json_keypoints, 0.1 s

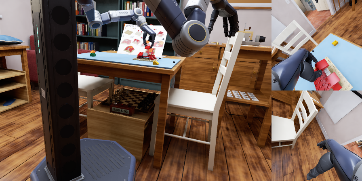R 464 -344 929, 0 0 -100, 97 -26 0, 96, tips 15 -12 123, 21 106 124, 4 106 125, -13 107 122, -28 104 102. L 570 194 830, -1 -1 -100, -37 93 -1, 15, tips 15 -26 124, 15 -66 125, 7 -45 63, -10 -42 56, -22 -42 51. Base. Camera -354 -759 912, 63 72 -30, 76 -64 5
{"right": {"points": [464.4, -344.0, 1049.4, 408.2, -328.7, 929.5, 520.3, -358.6, 929.4], "thumb": [15.0, -12.0, 123.1], "index": [21.1, 105.6, 124.2], "middle": [4.0, 106.3, 125.3], "ring": [-12.5, 106.7, 121.6], "little": [-28.1, 104.4, 102.2]}, "left": {"points": [571.4, 195.3, 950.5, 563.7, 209.8, 830.4, 576.4, 177.7, 830.6], "thumb": [14.9, -25.8, 124.0], "index": [14.9, -65.5, 125.4], "middle": [6.9, -45.2, 62.7], "ring": [-10.0, -42.4, 55.8], "little": [-22.0, -42.0, 50.8]}, "base": [0.0, 0.0, 0.000]}

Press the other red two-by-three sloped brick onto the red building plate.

{"right": {"points": [464.1, -344.0, 1049.4, 408.0, -328.6, 929.5, 520.1, -358.6, 929.4]}, "left": {"points": [584.1, 183.4, 936.8, 579.9, 191.4, 816.7, 587.8, 172.6, 816.9], "thumb": [20.7, -67.3, 105.0], "index": [24.3, -22.0, 101.4], "middle": [6.9, -45.2, 62.6], "ring": [-10.6, -42.0, 56.4], "little": [-21.3, -41.2, 51.4]}, "base": [-0.1, 0.0, 0.000]}
